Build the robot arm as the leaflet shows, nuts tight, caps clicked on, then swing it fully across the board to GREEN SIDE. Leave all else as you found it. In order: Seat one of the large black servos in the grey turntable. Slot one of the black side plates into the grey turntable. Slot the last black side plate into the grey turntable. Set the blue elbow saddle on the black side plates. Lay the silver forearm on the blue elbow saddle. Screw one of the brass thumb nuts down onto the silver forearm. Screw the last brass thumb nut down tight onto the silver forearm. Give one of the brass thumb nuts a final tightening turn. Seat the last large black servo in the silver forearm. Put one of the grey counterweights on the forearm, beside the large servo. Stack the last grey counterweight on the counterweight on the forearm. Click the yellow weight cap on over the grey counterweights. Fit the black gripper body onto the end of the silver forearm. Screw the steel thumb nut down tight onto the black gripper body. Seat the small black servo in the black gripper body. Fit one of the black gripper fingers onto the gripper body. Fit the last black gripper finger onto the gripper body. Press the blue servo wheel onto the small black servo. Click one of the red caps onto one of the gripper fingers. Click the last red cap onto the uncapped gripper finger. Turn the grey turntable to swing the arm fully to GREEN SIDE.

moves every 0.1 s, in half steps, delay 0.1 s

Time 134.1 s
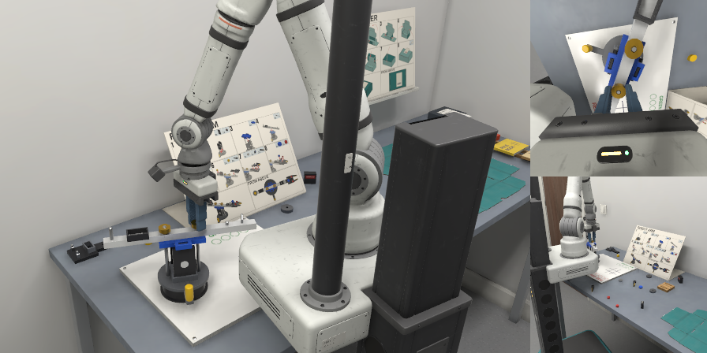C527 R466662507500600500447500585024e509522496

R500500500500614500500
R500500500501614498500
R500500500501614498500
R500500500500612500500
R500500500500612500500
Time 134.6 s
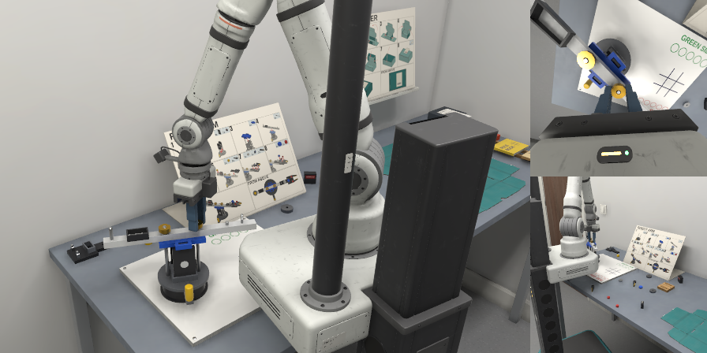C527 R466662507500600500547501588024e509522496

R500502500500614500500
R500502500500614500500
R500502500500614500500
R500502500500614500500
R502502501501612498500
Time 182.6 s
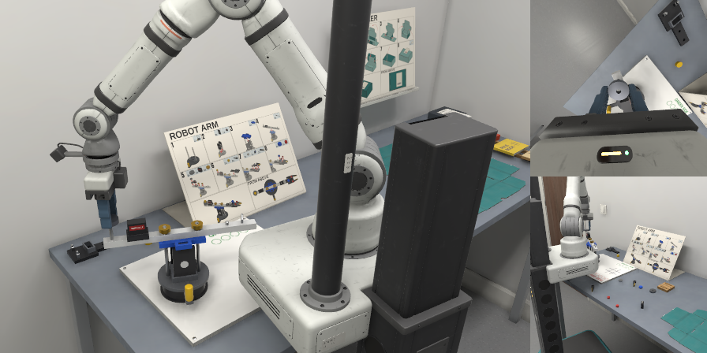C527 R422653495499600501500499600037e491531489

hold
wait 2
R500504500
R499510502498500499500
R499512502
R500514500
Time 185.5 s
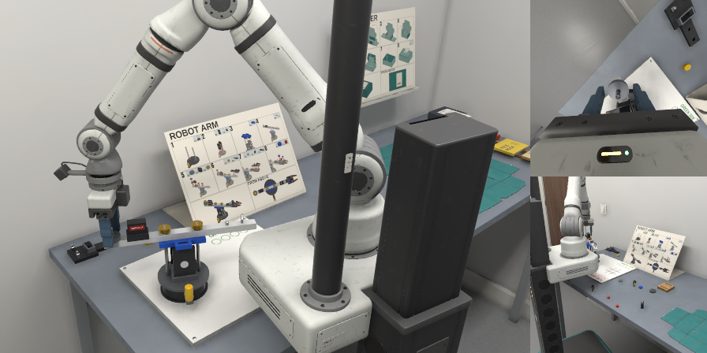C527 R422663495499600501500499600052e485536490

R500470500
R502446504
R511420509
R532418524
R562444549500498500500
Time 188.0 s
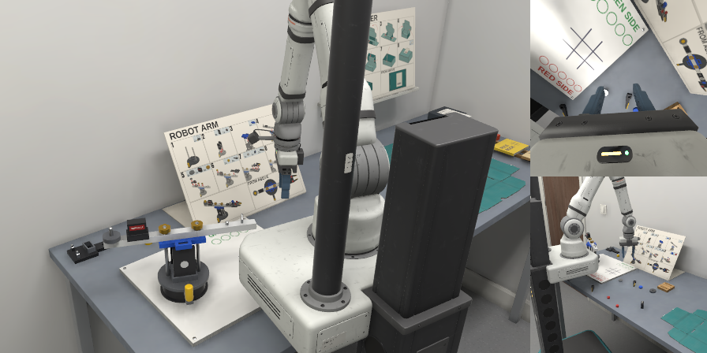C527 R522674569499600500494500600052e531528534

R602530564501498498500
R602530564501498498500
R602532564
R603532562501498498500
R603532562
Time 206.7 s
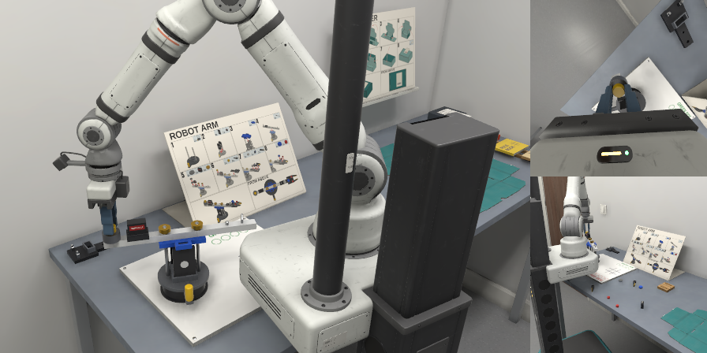C527 R421658495498600501499499600021e488533490

hold
hold
R500504500
R500496500
R500494500
hold
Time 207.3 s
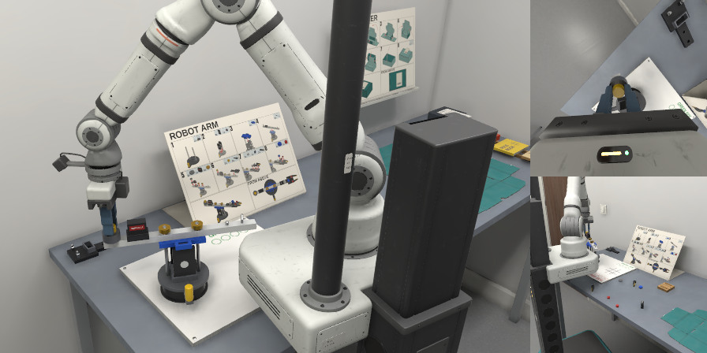C527 R421658495498600501499499600021e488534490

hold
R500494500500500500521
hold
hold
hold
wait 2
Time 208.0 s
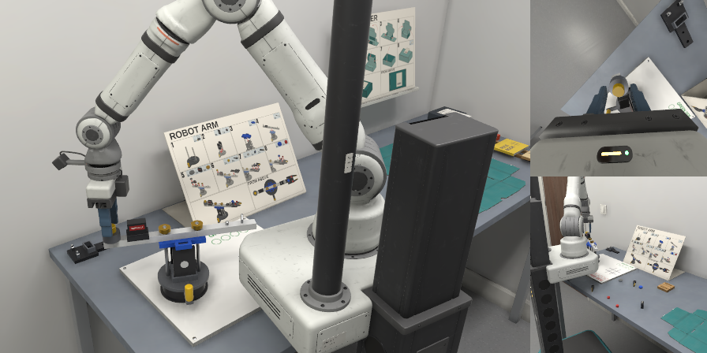C527 R421657495498600501499499600042e489533490

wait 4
R500498500
R500496500
R500486500
R500470500
R494458513500496500500
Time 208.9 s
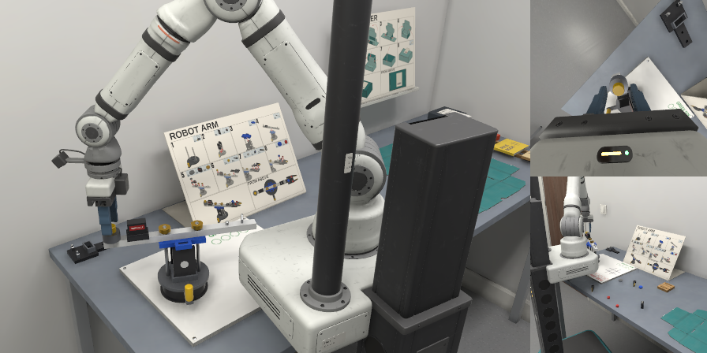C527 R421655495498600501499499600042e489533490

R483452539500490500500
R470474566500484500500
R461516584501480498500
R456550593501474498500
R454560596500470500500
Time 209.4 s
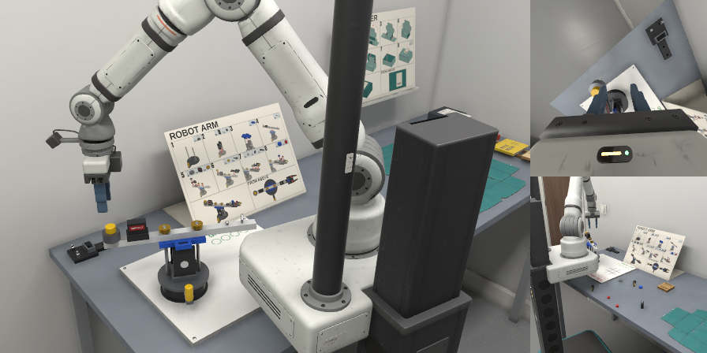C527 R415651510499600501486499599042e489533495

R456558597500470500500
R458558596500470500500
R458560594500468500500
R457564591500468500500
R462576582502470501500
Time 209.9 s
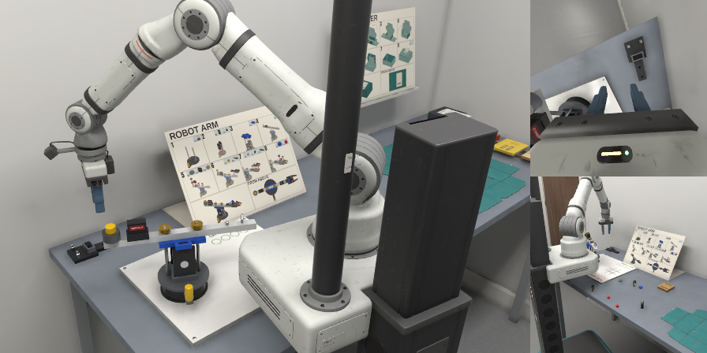C527 R403667535500600500458500591042e475550510

R469592568502474501500
R478598545502478501500
R488596523500482500500
R495582509502488501500
R499558502
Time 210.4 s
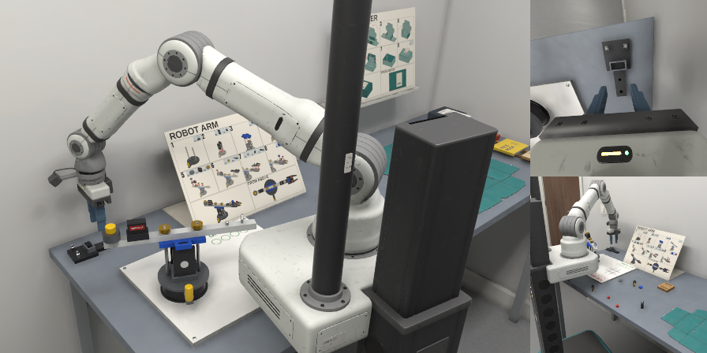C527 R397691549500600500440500580042e464571520

R500532500
R501512498499500502500
hold
R500500500500500500500
hold
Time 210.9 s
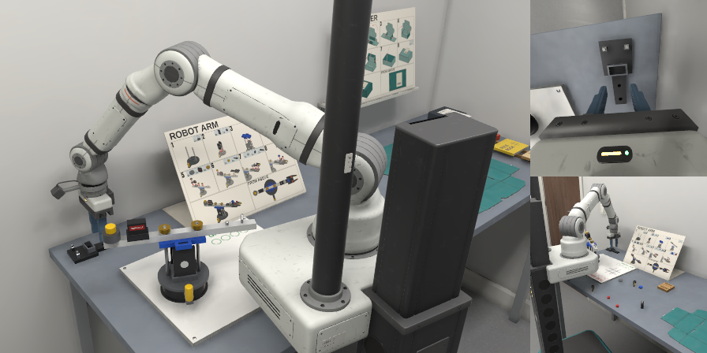C527 R397697549499600500439499580042e462576521

hold
hold
R500518500
R501538503
R501546503
R500536500
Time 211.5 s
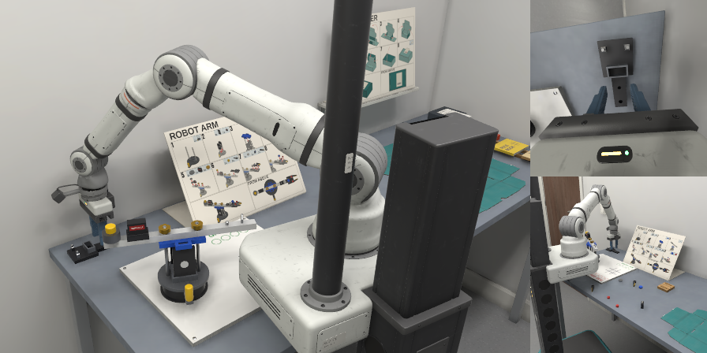C527 R397701549500600501439499580042e461579522

R501520498
hold
hold
hold
R500498500502500501460
R500498500502500501460
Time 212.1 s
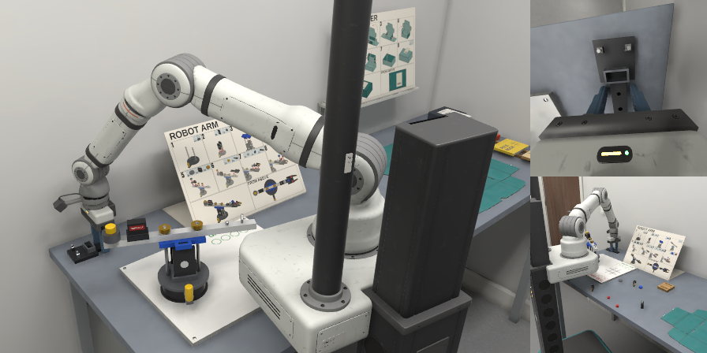C527 R397706549500600501439499580042e460583522

R500500500500500500460
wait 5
R500500500
hold
hold
R500498500
R500486500500502500500
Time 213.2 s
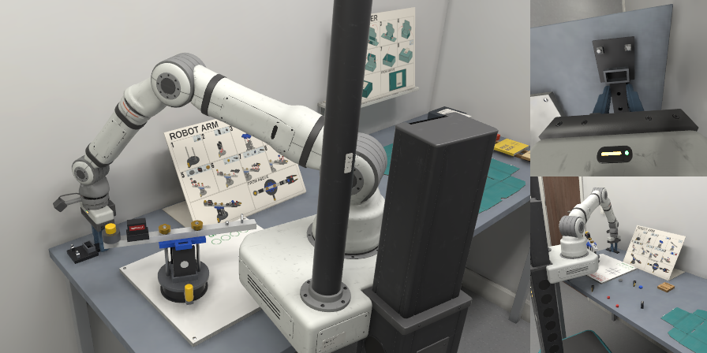C527 R397706549499600501439499580028e460583522

R500470500500504500500
R503444499500518500500
R506418501500538500500
R513402506500556500500
R524406507500564500500
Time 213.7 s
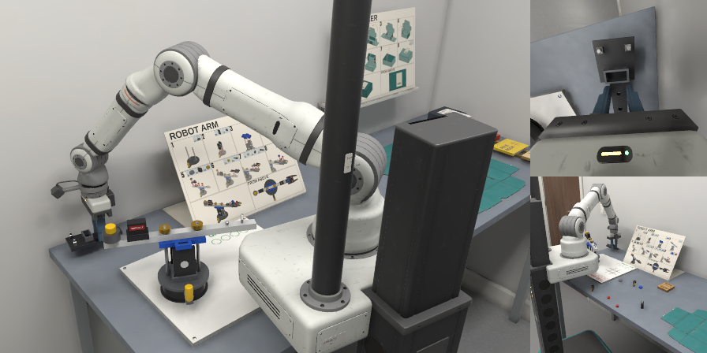C527 R398695549499600501452499587028e462574521

R531416507498566499500
R536424510498568499500
R540432510500568500500
R545440511500568500500
R547446512500568500500
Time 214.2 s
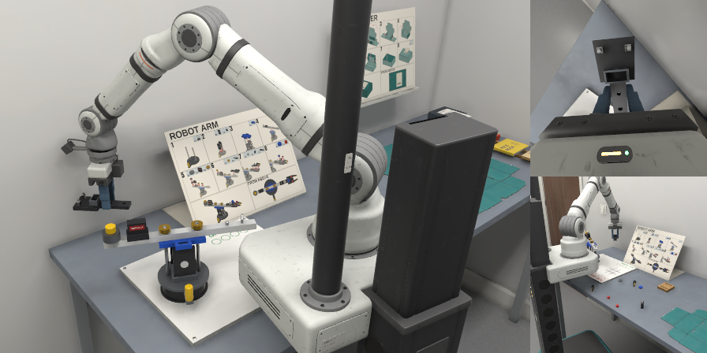C527 R406673551499600501511499599028e473557520

R548450513500568500500
R548452513500566500500
R548454513498566499500
R548454513498568499500
R546456513500568500500
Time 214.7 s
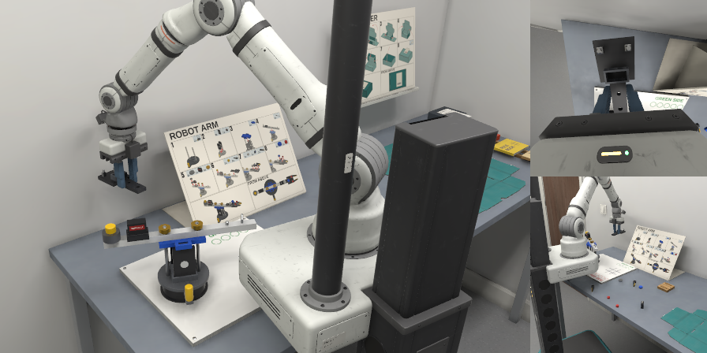C527 R419660555499600501567500574028e484544519

R546456513500568500500
R547456512500568500500
R547454512500568500500
R547454512500566500500
R546454513500566500500
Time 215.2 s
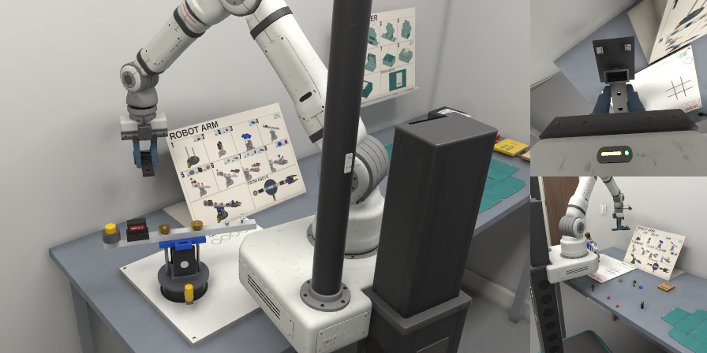C527 R431648558499600501598501520028e496534518

R548454513500568500500
R550452514498568499500
R550452514498568499500
R552452515500568500500
R558454516501568498500
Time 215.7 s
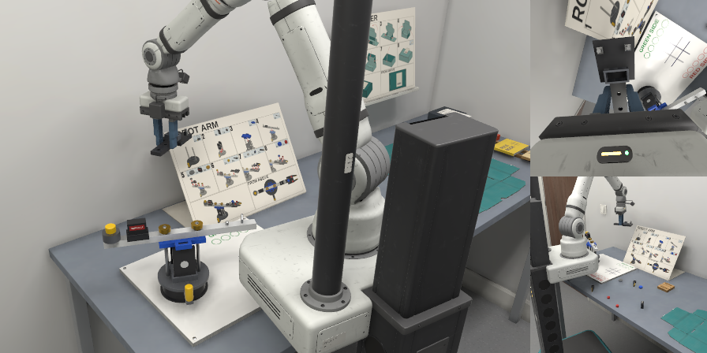C527 R444636562499600500591501459028e508527515

R564468518501566498500
R567500517500566500500
R555538514500566500500
R534570509500562500500
R514578504500548500500
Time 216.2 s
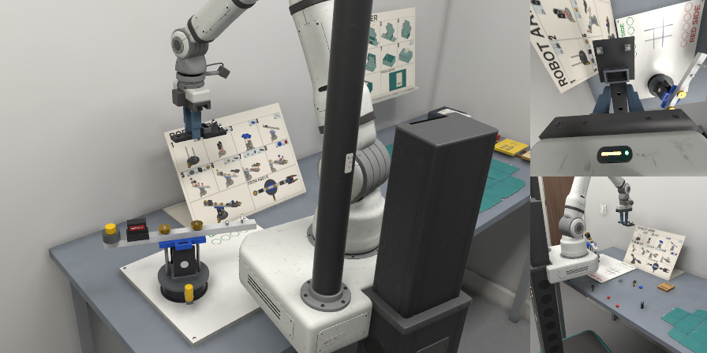C527 R461633566499600501550501413028e518522513

R503564502500530500500
R500538500500516500500
R501516498
hold
hold
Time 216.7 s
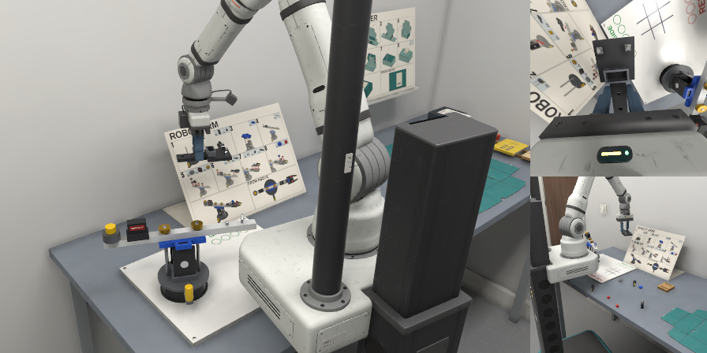C527 R462647566499600501526501403028e513526518

R500498500
B498500501
B491500503
B482500508
B472500513
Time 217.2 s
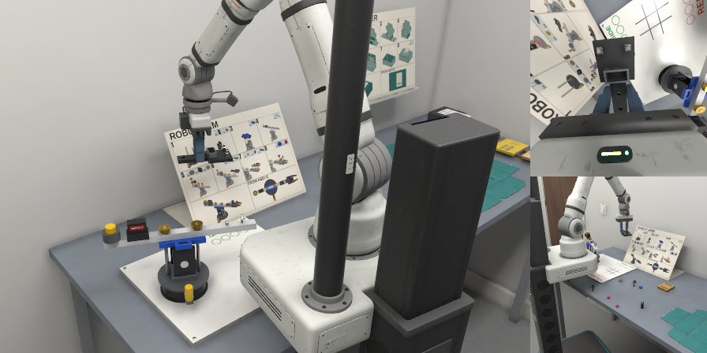C527 R463647564499600500526501403028e514526517

B464499520
B457499526
R500498496 B451499530
B446499532
B444499535
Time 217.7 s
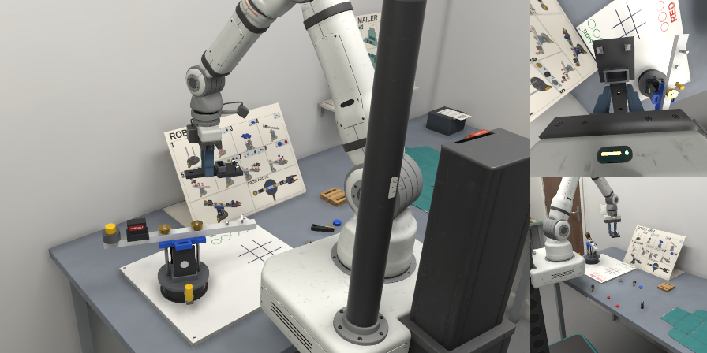C527 R471647541499600501530501405028e523526498

B444499537
B447498539
B450498539
B455497535
B462497532
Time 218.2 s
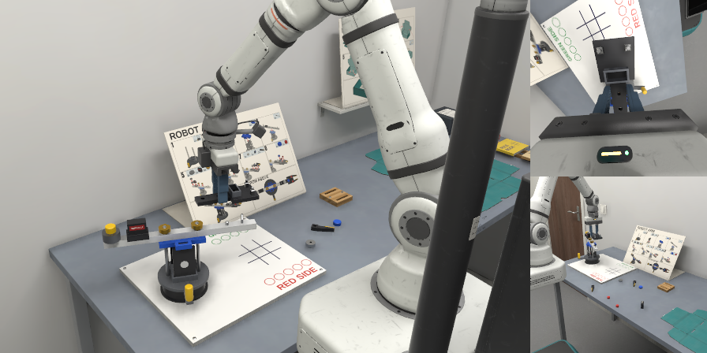C527 R480647510499600501537501407028e535526471

B471497527
B480497520
B489497513
R500500504
hold
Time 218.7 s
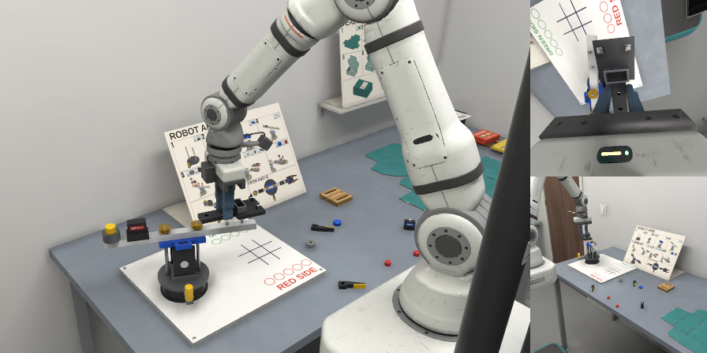C527 R483647495499600501542501409028e541526457

hold
hold
hold
hold
R503478507500502500500 B500500500
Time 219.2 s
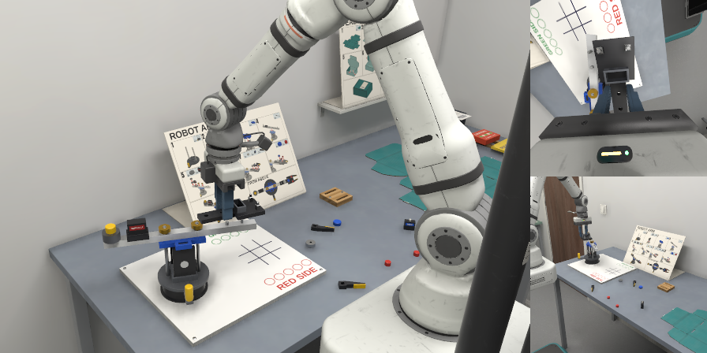C527 R483647495499600501542501409028e541526457

R510460518500506500500
R527476552500512500500
R540510580500518500500
R543542587500520500500
R537554571503518499500
